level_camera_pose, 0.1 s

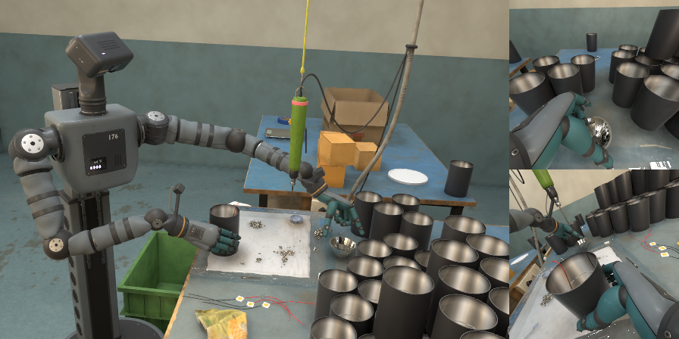R -67 684 1191, 45 53 72, 85 1 -53, 87, tips 15 -4 125, 21 98 126, 4 98 126, -13 95 122, -28 93 108. L 297 658 1185, 10 82 -56, -98 0 -18, 71, tips 15 12 123, 15 -105 124, 6 -43 78, -10 -40 66, -21 -39 59. Camera 739, 2 37 93, 100 -4 0
R483671548545553572585501447087t500500500i500500500m500500500r500500500l500500500 L574664546510582444402500482071t500500500i500500500m500500500r500500500l500500500

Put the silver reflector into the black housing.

R483671548545553572585501447072t500509501i500495501m500498500r500499500l500501500 L574665546510582444402500482071t500499501m500500496r500500499l500500499
